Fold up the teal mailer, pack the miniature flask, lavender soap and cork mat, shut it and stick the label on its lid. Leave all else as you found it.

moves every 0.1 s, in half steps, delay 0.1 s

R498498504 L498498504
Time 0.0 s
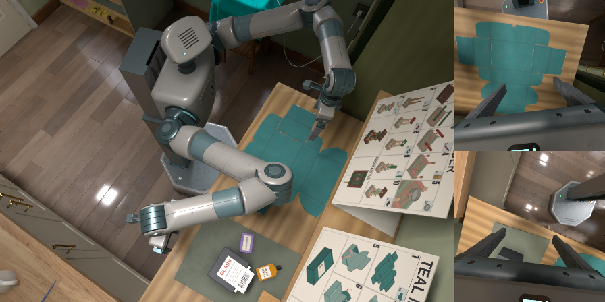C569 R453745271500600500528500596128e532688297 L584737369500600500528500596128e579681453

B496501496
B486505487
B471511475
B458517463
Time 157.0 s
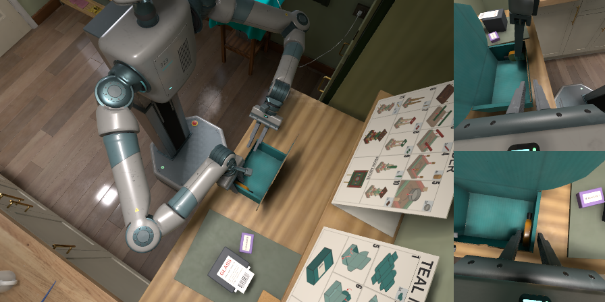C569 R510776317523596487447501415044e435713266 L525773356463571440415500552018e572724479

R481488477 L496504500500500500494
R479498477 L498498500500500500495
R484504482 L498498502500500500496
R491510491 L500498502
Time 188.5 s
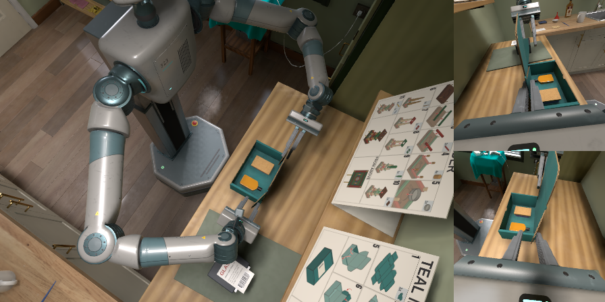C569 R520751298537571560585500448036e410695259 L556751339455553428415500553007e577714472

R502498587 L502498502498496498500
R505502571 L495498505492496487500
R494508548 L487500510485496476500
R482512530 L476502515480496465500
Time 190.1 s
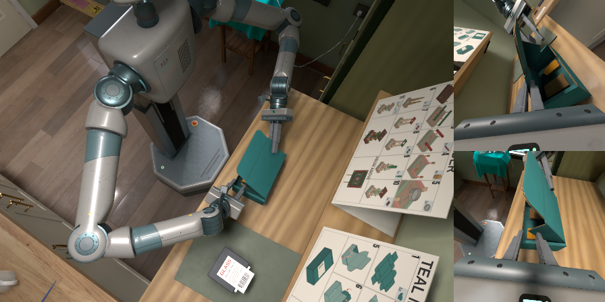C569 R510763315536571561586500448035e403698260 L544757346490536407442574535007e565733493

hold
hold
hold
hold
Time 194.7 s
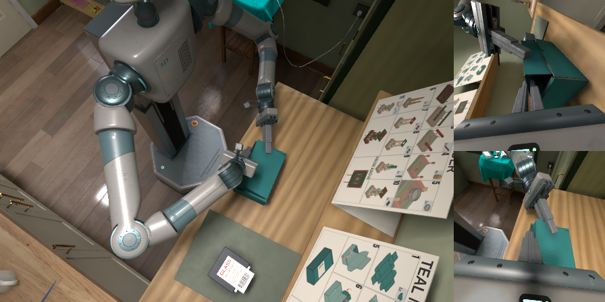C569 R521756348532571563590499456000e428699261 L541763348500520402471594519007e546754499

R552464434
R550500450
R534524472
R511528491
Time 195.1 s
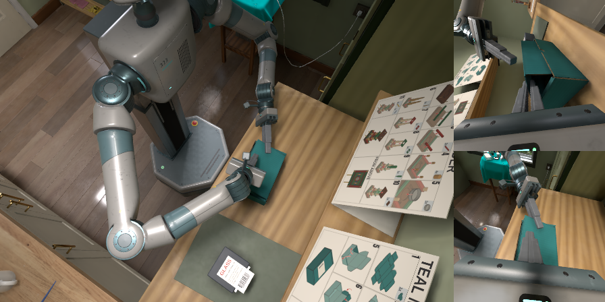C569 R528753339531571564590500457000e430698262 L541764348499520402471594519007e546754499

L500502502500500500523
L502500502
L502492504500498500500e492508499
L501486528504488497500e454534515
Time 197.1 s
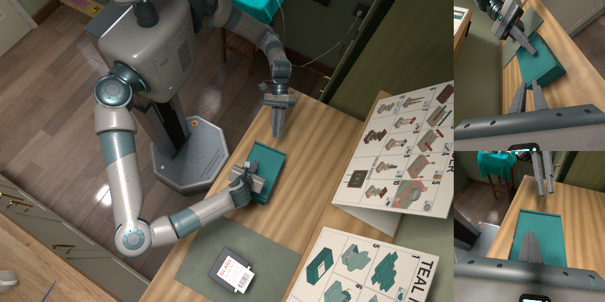C569 R529768339531571564590499457000e431706263 L551758363495559419438562549016e548754494

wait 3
L500498500
hold
L502498500
hold
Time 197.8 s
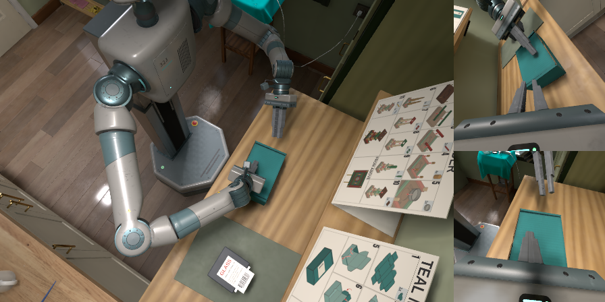C569 R529768339531570564590499457000e431706263 L551757363495559420438561549016e548754494

L500498500
hold
hold
R498478498498508502500e499478494 L504496498507502509500
R499452490496514502500e491458489 L508494497512504518496
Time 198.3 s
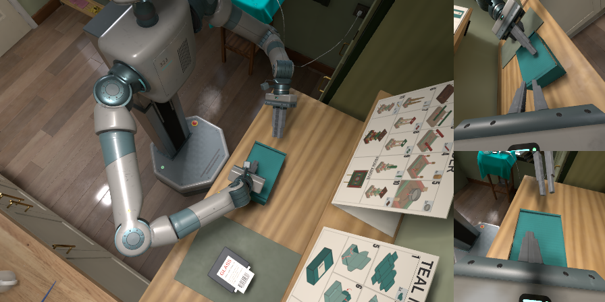C569 R529768339531570564590499457000e431706263 L551757363495559420438561549016e548754494

R500438480492526501500e482448486 L515492496517506526500
R502444470488536501500e472446484 L515490496517508528497
R500458464486544500500 L516490498518508530500
R503468458486548500500 L519488496518508530500
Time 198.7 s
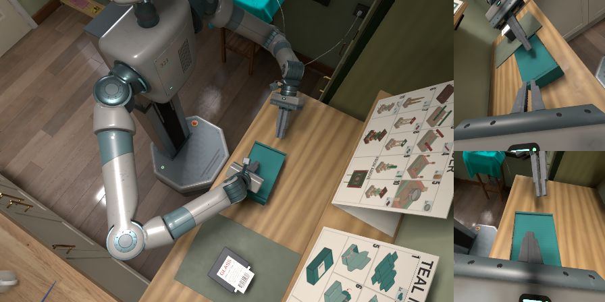C569 R529761335539574555583498444000e428699261 L554757362484564425432548556009e553751489

R504474454486550500500 L521488494518506530500
R504476450488552503500 L521488494519506528491
R504478448488552503500 L521488494519506528500
R503478446489552505500 L521486496519508528500
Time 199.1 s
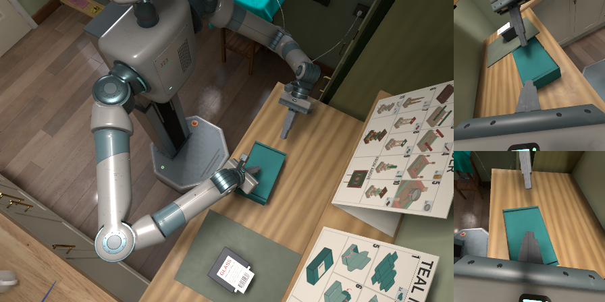C569 R530757327552578535562493422000e423694260 L557755361469568434428528563000e560744481

R503480444489552505500 L519486496517508528500
R501482440491552505500 L517488496517508528500
R501484440491552505500 L515490496517506528500
R500484437492552503510 L510490497517506528500
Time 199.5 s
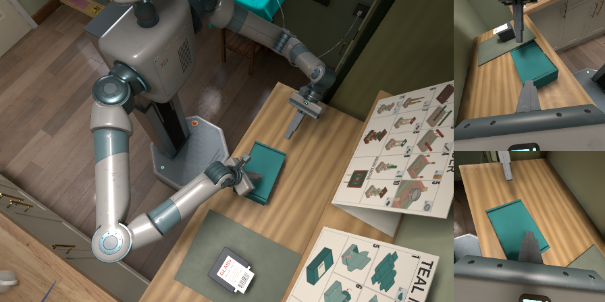C569 R530754319557581518542491410000e422693260 L560753360457568441428513568000e563741475

R500484436492552503508e516494502 L508492499514504520500
R500486434492552503508e516494500
R500488434492552501500e524492503 L500496502
R500490434492552501508e526500503
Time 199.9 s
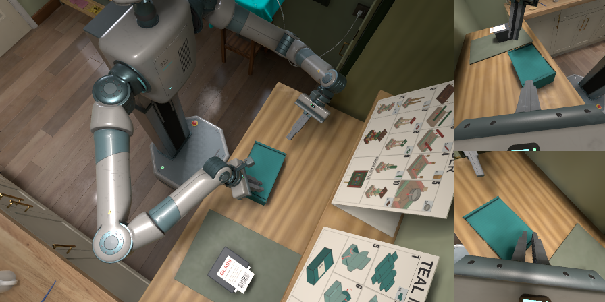C569 R531752307557582496512487402013e424692260 L562752360448567447428500570000e566738469

R498490433492552501500
R498492431492552499507
R496492431492552499500 L500498502
R496494431492552497508
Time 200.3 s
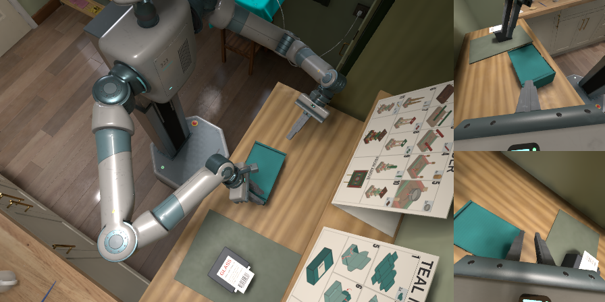C569 R531751297554582479487483402028e426692260 L562752360448567447428500570000e566738469

R496494431490552497500
R496498431488552497507
R496498433486552496500
R496500433484552496507e549510512
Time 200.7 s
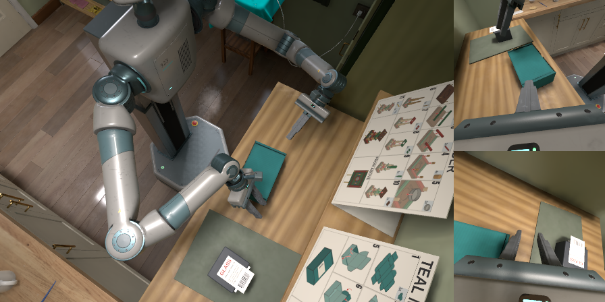C569 R530751286546580461460479411043e430694261 L562752360448567447428500570000e566738469

R494500435484550496500e551508514
R494502437482550496507
R494502437480548496500
R493504439480548498507e558502517
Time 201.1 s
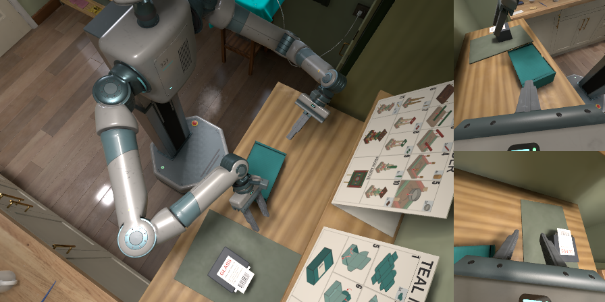C569 R529751274533574441435473429057e439696263 L562752360448567447428500570000e566738469

R491506440480548500500e564484518
R493506443478548501507e576466521
R492506447476548501500e580458524
R492506447475548503506e587458531
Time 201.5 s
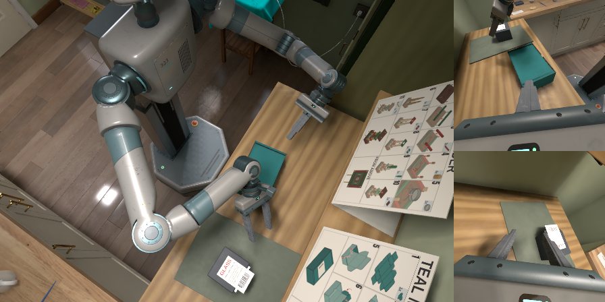C569 R528753264515566427419466452071e450693266 L562752360448567447428500570000e566738469

R490506448475546505500e586460535
R490508450477546507500e590464541
R490508452477546507500e593468548
R491510455477546509500e594470554
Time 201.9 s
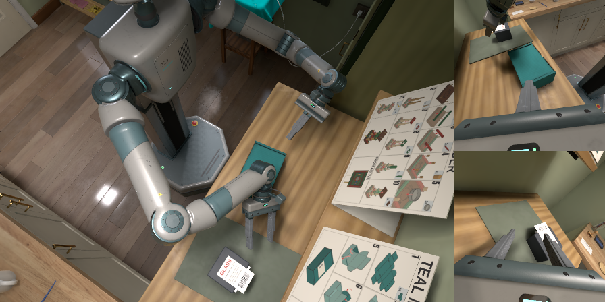C569 R527755256493556418411458479077e463687272 L562752360448567447428500570000e565738469

R489510456476546511500e595478560
R491510461476544513500e600492569
R490512463476544515500e588512569
R490512465478544515500
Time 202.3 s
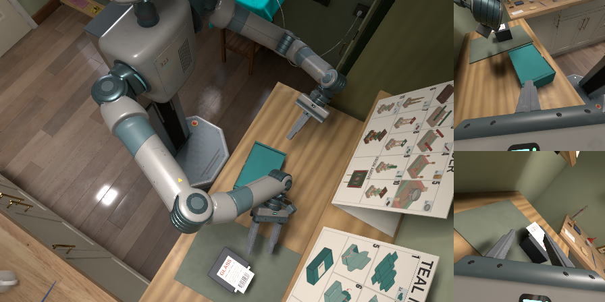C569 R526757249468544416413451507077e478684281 L562753360448567447428500570000e566738469

R490516467480544518500
R488516468482544518500
R487518474484540518500
R489514478486534516500
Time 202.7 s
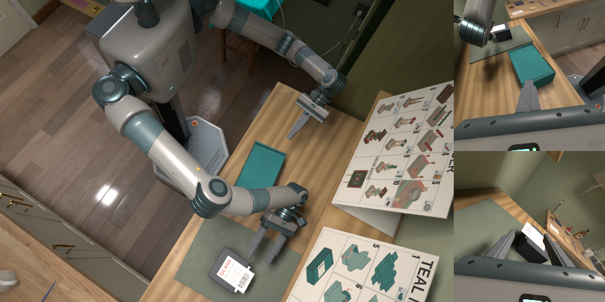C569 R525759244447532421422446530077e486691289 L562752360448567447428500570000e566738469

R490512485488528515500
R493508491493518509500
R495504495
R494500499498502502500
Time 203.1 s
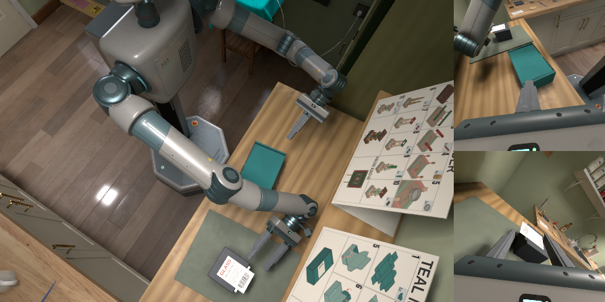C569 R524761242433523430432442546077e495704302 L562752360448567447428500570000e566738469

hold
hold
hold
hold
hold
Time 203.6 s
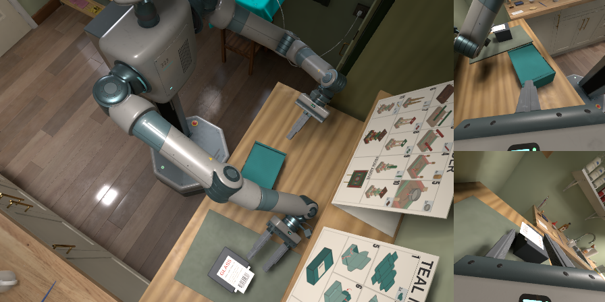C569 R524761241433522429432442546077e495704302 L562752360448567447428500570000e566738469

L496500502
R494498501
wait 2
L498498500
hold
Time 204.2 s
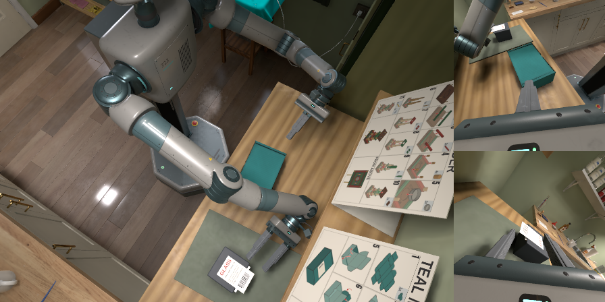C569 R524762241433522429432442546077e495704302 L562753360448567447428500570000e565738469

hold
R487500492
R474504481
R464508467
R456510460
R458508463
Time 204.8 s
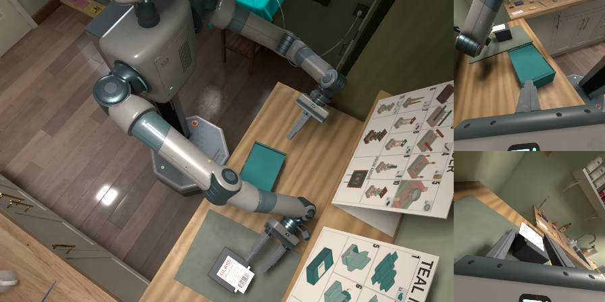C569 R520763238433522429432442546077e492704298 L562753360448567447428500570000e565738469

R465506470
R476504481
hold
hold
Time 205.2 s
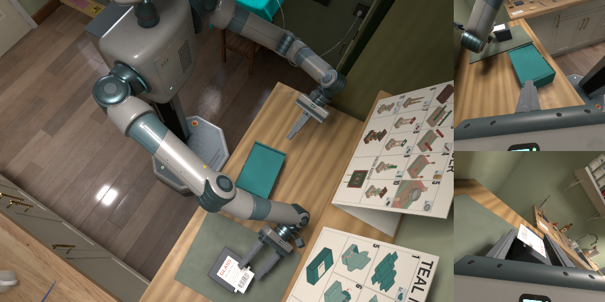C569 R516764234433522429432442546077e489703295 L562753360448567447428500570000e565738469

hold
R496498502500498498460
R496498502500500498460
R496496502500500500460
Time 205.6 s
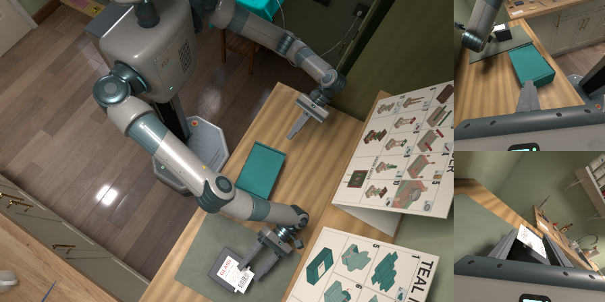C569 R516764233434523429432443546043e489703294 L562753360448567447428500570000e565738469

R494498503500500500463
hold
hold
hold
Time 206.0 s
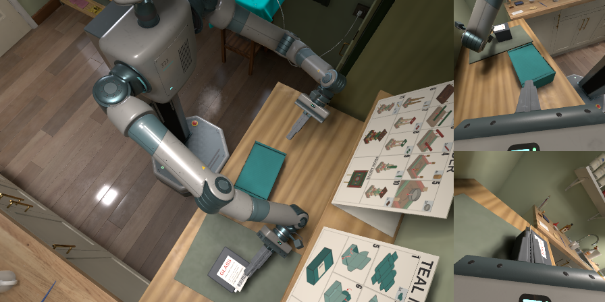C569 R515764233433523429432443546000e488703294 L562753360448567447428500570000e565738469

hold
R504472497
R511448491
R515424490
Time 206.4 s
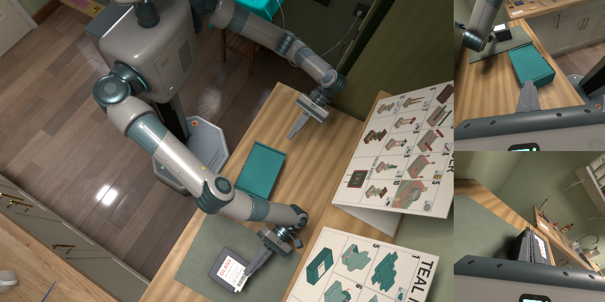C569 R515764233433523429432443546000e488703294 L562753360448567447428500570000e565738469

R511420493502498498500
R508436501506486497500
R503456506511474491500
R504474515516462488500
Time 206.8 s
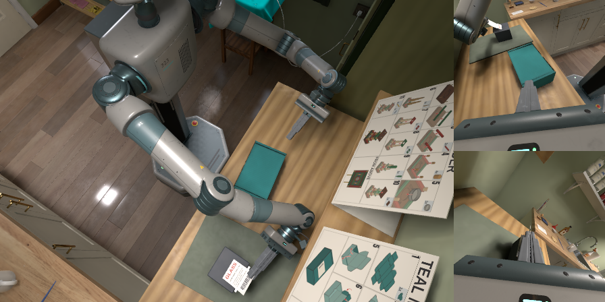C569 R518752232435524428431443544000e488694291 L562753360448567447428500570000e565738469

R504480519518458486500
R505482523520454488500
R507482527520454488500
R507482529519454490500
